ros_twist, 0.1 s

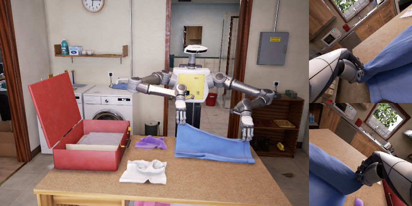R 642 -77 189, 17 0 -99, 99 0 17, 0, tips 19 50 132, 26 62 136, 8 61 135, -12 54 131. L 675 320 107, 16 0 -99, -99 0 -16, 0, tips 19 -52 130, 27 -64 136, 6 -62 135, -11 -56 132. Base. Camera 2144 -130 729, -96 -8 -27, -9 100 1

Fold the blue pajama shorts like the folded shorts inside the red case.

right_twist: {linear: {x: -0.081, y: -0.002, z: -0.082}, angular: {x: 0.00, y: -0.31, z: 0.00}}
right_gripper: {position: 0.000}
right_thumb: {thumb_x: 0.000, thumb_y: 0.000, thumb_z: 0.000}
right_index: {index_x: 0.000, index_y: 0.000, index_z: 0.000}
right_middle: {middle_x: 0.000, middle_y: 0.000, middle_z: 0.000}
right_ring: {ring_x: 0.000, ring_y: 0.000, ring_z: 0.000}
left_twist: {linear: {x: -0.017, y: -0.003, z: -0.024}, angular: {x: 0.00, y: -0.28, z: 0.00}}
left_gripper: {position: 0.000}
left_thumb: {thumb_x: 0.000, thumb_y: 0.000, thumb_z: 0.000}
left_index: {index_x: 0.000, index_y: 0.000, index_z: 0.000}
left_middle: {middle_x: 0.000, middle_y: 0.000, middle_z: 0.000}
left_ring: {ring_x: 0.000, ring_y: 0.000, ring_z: 0.000}
cmd_vel: {linear: {x: 0.000, y: 0.000}, angular: {z: 0.00}}
